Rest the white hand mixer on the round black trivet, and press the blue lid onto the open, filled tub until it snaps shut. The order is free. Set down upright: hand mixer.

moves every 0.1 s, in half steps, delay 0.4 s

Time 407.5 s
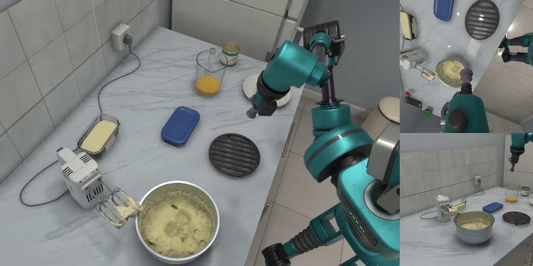C551 R545640380483598513598515515040e593618430

hold
R497508507498506502500
R492518518497516505500
R484532532497524505500
R481544543495530507500
R478552550496534509500
R477552552494536510500
R477552552493536508500
R477554552493536508500
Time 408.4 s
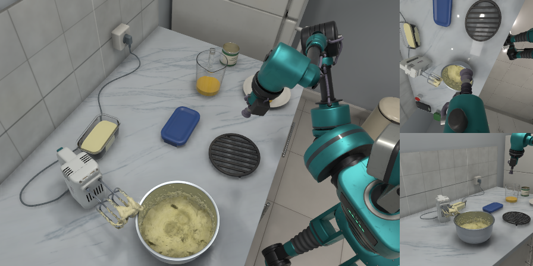C551 R542645385481597514598519501040e593621433

R477554552494534510500
R477554552496534509500e508540529
R477552552496534509500e515532523
R478552552494536510500e510542527
R478554552492534510500e506548525
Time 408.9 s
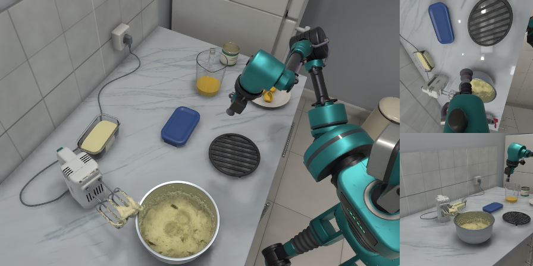C551 R536660399478597514591525467040e593633444

R476554550494534510500e509542523
R476552550494534510500
R477552552494534510500
R477554554492534510500
R478554552492534510500
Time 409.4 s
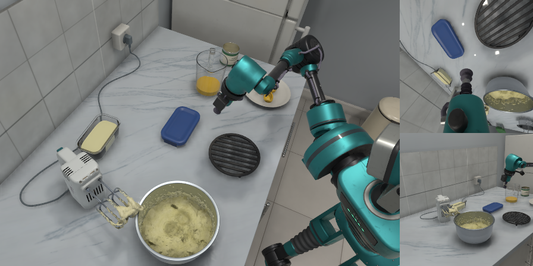C551 R529676415475595516570530435040e595648453

R478552552492534510500
R477552552492534510500
R477552552492534510500
R477554552492534510500
R479548545490534510500
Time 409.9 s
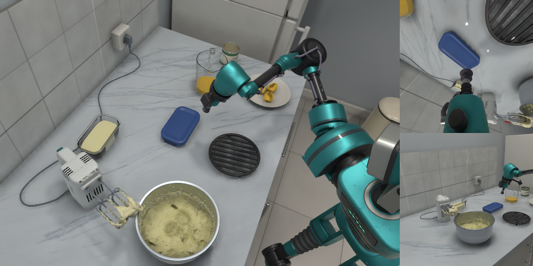C551 R522691429472594517543529414040e600650455

R484538538490534510500
R491524524493526508500
R496510509
R498502500500502502500
hold
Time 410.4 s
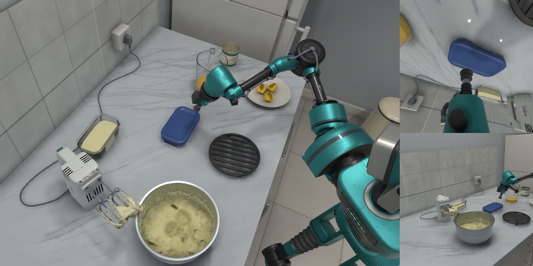C551 R517703441469593518514523404040e600651455

R500500500500500500460
R497508503496500493500
R491524508489500480500
R488538511484500473500
R486544511481500471500
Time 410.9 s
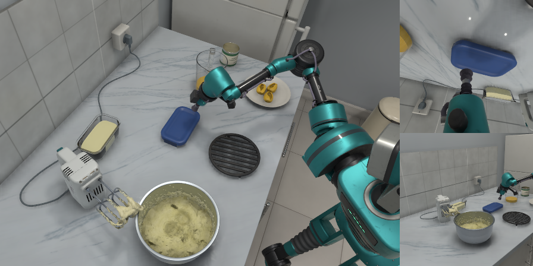C551 R516705443468593519505522403040e599652456

R490542508481498471500
R495540505483500471500
R498534502488500480500
R500524500494500491500
R500512500
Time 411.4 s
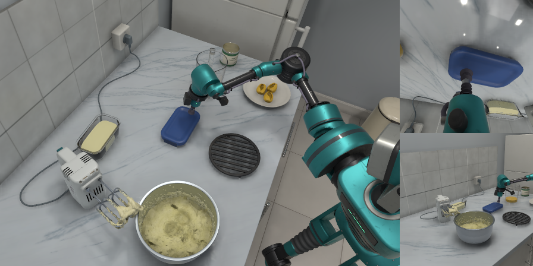C551 R513715446491599505509506401000e589662455

hold
hold
R500498500
R500486500
R498468498
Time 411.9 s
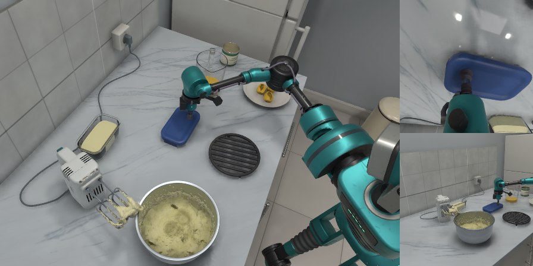C551 R513720446500600500509500400000e585668454

R495454497503508505500
R491450496504518509500
R486450491505526513500
R479454486504532518500
R471460482504532518500
R465468479502532518500
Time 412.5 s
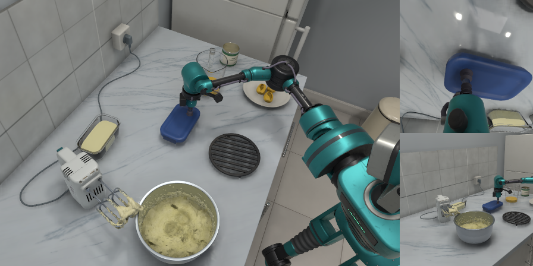C551 R512714446499600501507501400000e585667455

R458476476502532518500
R456482475500534518500
R455488473497534513500
R455494473493534504500
R453498471489534496500e428546444
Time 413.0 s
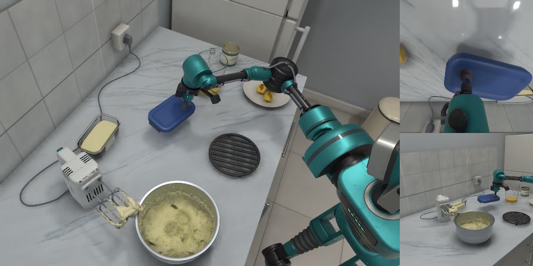C551 R504702441483598507475503403000e581673453

R454500469488532490500e432516443
R455498471487532488500e437494444
R455500471487532486500e443482443
R458500474487532486500e446476442
R462498477489530488500e452478441
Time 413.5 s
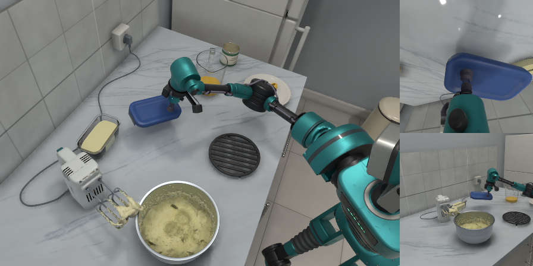C551 R493699435480598507448496415000e567686443

R479498486494518493500e472486463
hold
hold
hold
R493520495
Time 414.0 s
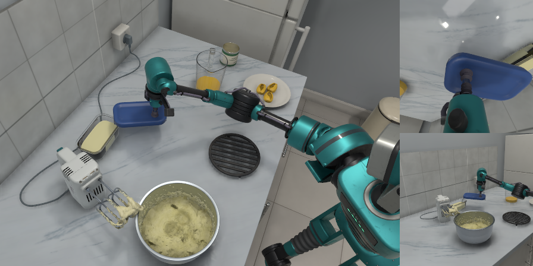C551 R481699427494600499424495435000e551682427

R486540493
R487544495
R493538497
R505522503
R516506509
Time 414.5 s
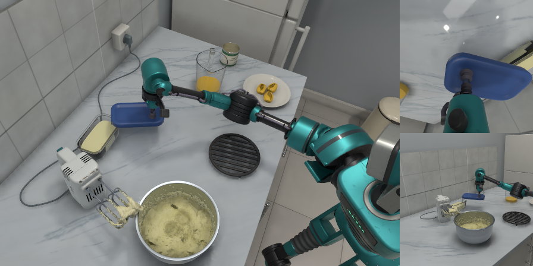C551 R480702426495600499423496437000e550682425

R527498511
R535500511502500500500
R539500510
R539500508
R532500505
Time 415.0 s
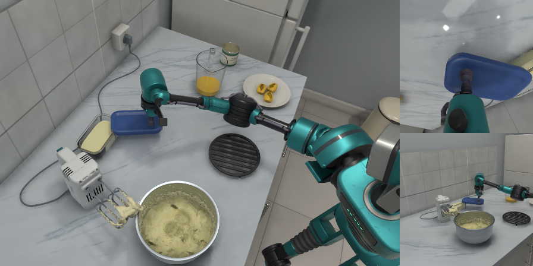C551 R481708426495600499423495437000e553686429

R522496506
R509480502
R498462498e490480494
R491452498503492503500e490472494
R487452499506482509500
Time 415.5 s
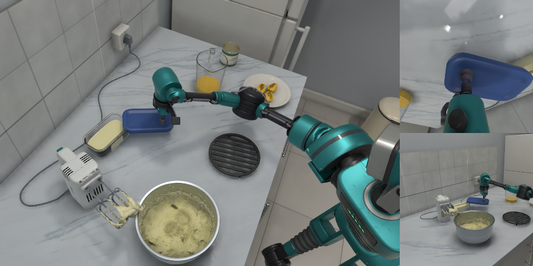C551 R490708429495600500423496437000e561687438

R477458499509474514500
R467466497512470516500
R459478499516470515500
R453486498516468515500
R451492498516468515500
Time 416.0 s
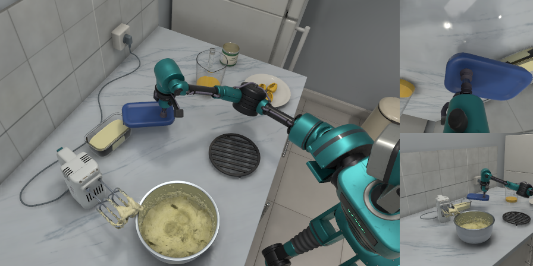C551 R489699429492600502427495432000e559682437

R451496498518470517500
R451498498520470516500
R451498500519470514500
R451500500521470512500
R451500498521472512500
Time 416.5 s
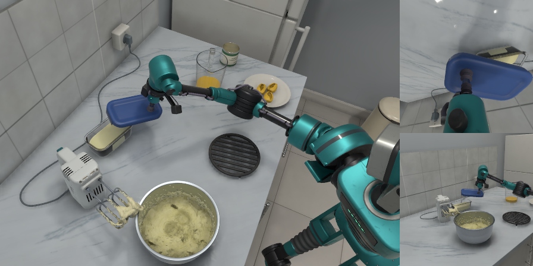C551 R478693428477597509451497413000e554680430

R451500498523472511500
R451500498523472511500
R453500498525472511500
R459500499523474511500
R477500499514484507500
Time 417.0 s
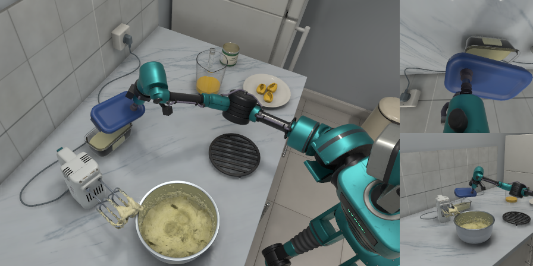C551 R463693428460589519479511403000e548679422

hold
R500500500
hold
R502502500500502500500
R511512494497506497500
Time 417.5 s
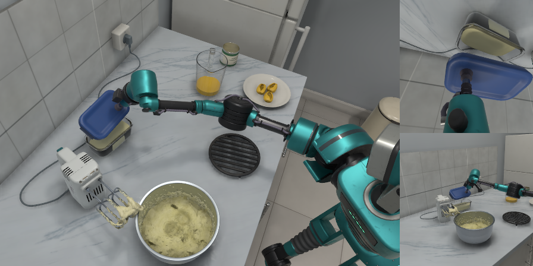C551 R453693427448582525498528404000e545679417

R519522486494512491500
R523532483494514489500
R523540483494514491500
R516538488494516491500
R507532494496514491500
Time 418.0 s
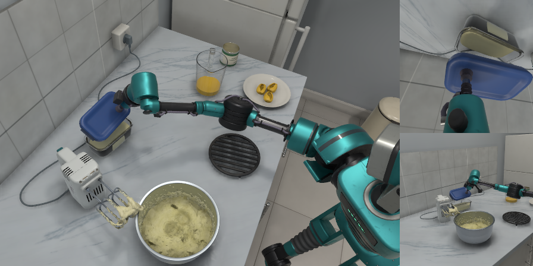C551 R454695426450583525495527404000e546679418

R500522498497508495500
R497514503
R493508506500500498500
R489506506500500498500
R487510507
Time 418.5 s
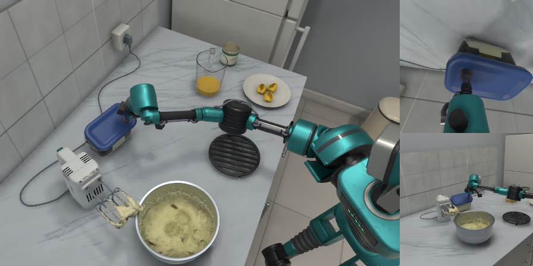C551 R458704423461588527484523404000e546684417

R490516508
R491516508498500498500
R491514508
R491514508
R493514508
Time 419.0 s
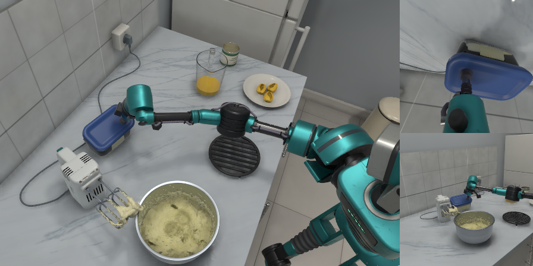C551 R456707425462589527485522404000e544683412

R493514506500500500500
R493514506
R495512505502500500500
hold
hold
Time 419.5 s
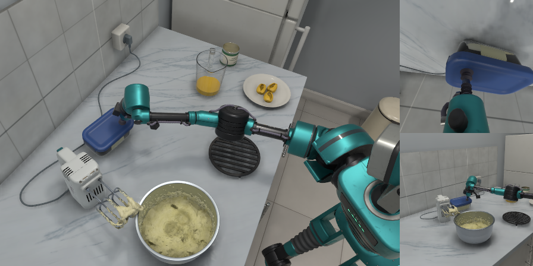C551 R454708426464590524485520403000e542680407

R495510505502498500530
hold
R497510503500500502500
hold
hold
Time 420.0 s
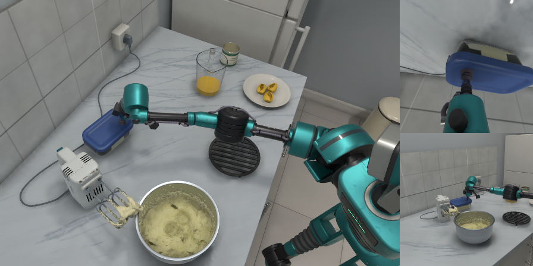C551 R454709426464590525485520403000e541680406

hold
R498502500500500502500
R496486499497498513500
R493470497493496524500
R483472489492494530500
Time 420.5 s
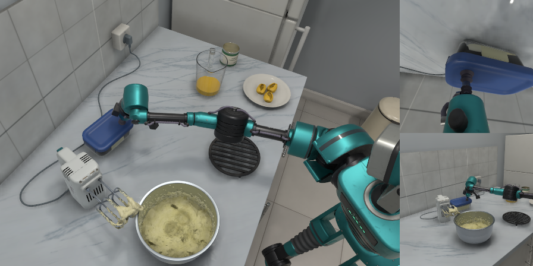C551 R454709426464590524485520403040e541680406

R472482475490494531500
R466494466490494531500
R467502470492494528500
R471514480496496517500
R479522486
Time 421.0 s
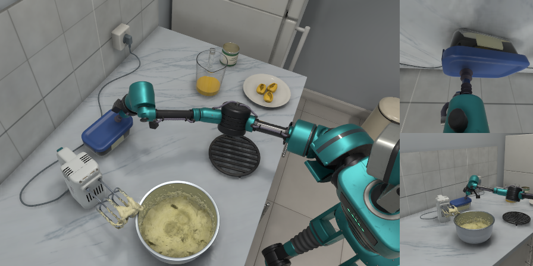C551 R450704423445582518486511402040e545685416

R488520492
R494518499
R496520501
R496522501
R496524501
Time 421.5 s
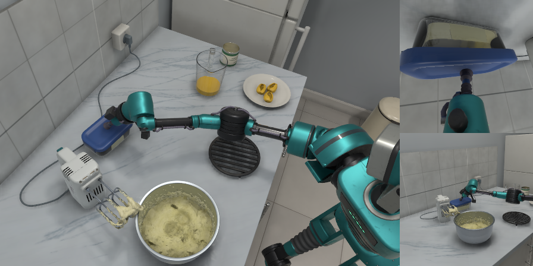C551 R444707418434574513487506401040e545688413

R495532503
R493538504
R493542506
R493544508
hold
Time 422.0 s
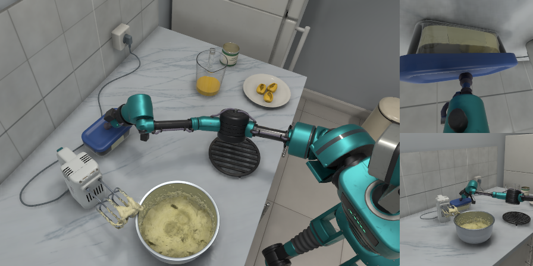C551 R443708418434574513487506401040e544688412

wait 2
R490544510
R490546510
R490548510
hold
R490550510
hold
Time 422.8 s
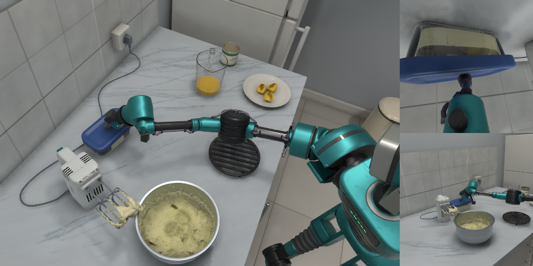C551 R443709417433573513487506401040e544688411

hold
R493520508
R499492504
R512468499e513492532
R533452491
R553470489
R563492488
R571502487
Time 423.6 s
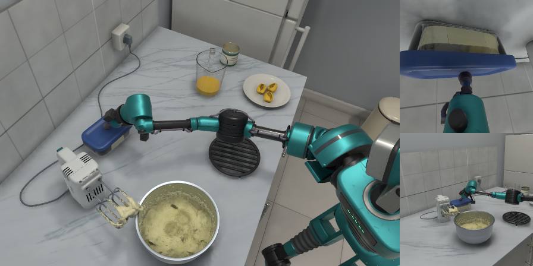C551 R443707418435575513487506401040e544688412

R568508485
R545534492
R518556500
R497548507
R486526511
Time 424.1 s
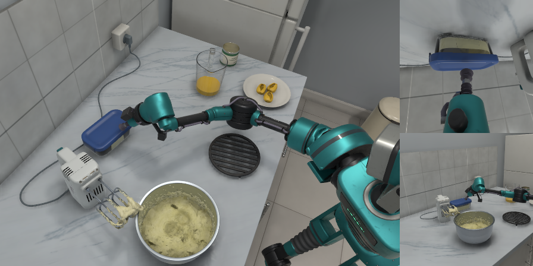C551 R461702414434574513487506401040e556691431

R484512510
R486504509
R491502506
hold
hold
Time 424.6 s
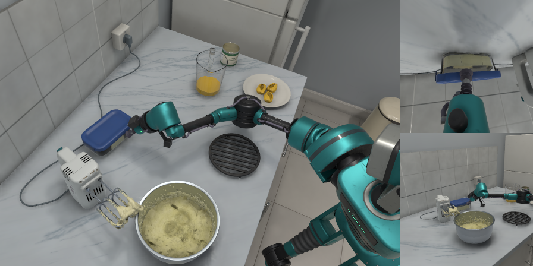C551 R461711415434574513487506401040e558693433

hold
R507486496
R510470492500500502500
R499460496
R482460502500500502500e483482485
R460476507500500502500
